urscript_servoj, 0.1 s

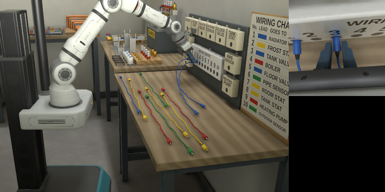R joints -22 32 85 -13 30 21, 732 248 129, 55 11 -83, 19 -98 0, 18. Torso joints 333. Base. Camera 417 -1463 526, 2 94 -33, 100 -2 0
servoj([-0.3885, 0.5653, 1.4814, -0.2271, 0.5182, 0.3629])
rq_move(214)
set_torso([0.333])
set_base([0.000, 0.000, 0.0000])

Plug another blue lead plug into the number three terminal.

servoj([-0.3886, 0.5630, 1.4826, -0.2231, 0.5220, 0.3598])
rq_move(201)
set_base([0.000, 0.000, -0.0003])
